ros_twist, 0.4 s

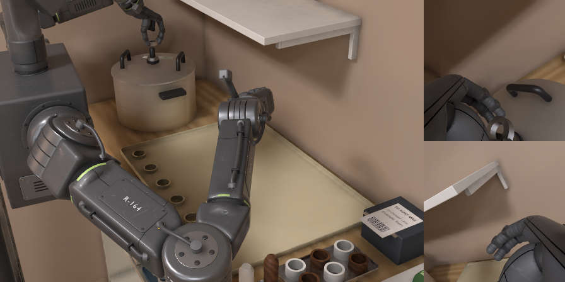R 446 -76 342, -8 94 -34, 100 9 -1, 35, tips 13 15 104, 20 63 105, 6 63 105, -8 34 55, -18 33 50. L 438 580 262, 0 -1 -100, -94 -33 1, 25, tips 13 -19 104, 20 -54 106, 5 -57 105, -8 -35 48, -18 -35 43. Base. Camera 21 -1049 832, 30 82 -49, 93 -36 -3

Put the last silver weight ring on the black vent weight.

right_twist: {linear: {x: 0.000, y: 0.000, z: 0.000}, angular: {x: 0.00, y: 0.00, z: 0.00}}
right_gripper: {position: 0.035}
right_thumb: {thumb_x: 0.000, thumb_y: 0.000, thumb_z: 0.000}
right_index: {index_x: 0.000, index_y: 0.000, index_z: 0.000}
right_middle: {middle_x: 0.000, middle_y: 0.000, middle_z: 0.000}
right_ring: {ring_x: 0.000, ring_y: 0.000, ring_z: 0.000}
right_little: {little_x: 0.000, little_y: 0.000, little_z: 0.000}
left_twist: {linear: {x: 0.001, y: 0.021, z: 0.001}, angular: {x: 0.01, y: 0.00, z: -0.01}}
left_gripper: {position: 0.010}
left_thumb: {thumb_x: 0.000, thumb_y: 0.000, thumb_z: 0.000}
left_index: {index_x: 0.000, index_y: 0.000, index_z: 0.000}
left_middle: {middle_x: 0.000, middle_y: 0.000, middle_z: 0.000}
left_ring: {ring_x: 0.000, ring_y: 0.000, ring_z: 0.000}
left_little: {little_x: 0.000, little_y: 0.000, little_z: 0.000}
cmd_vel: {linear: {x: 0.000, y: 0.000}, angular: {z: 0.000}}
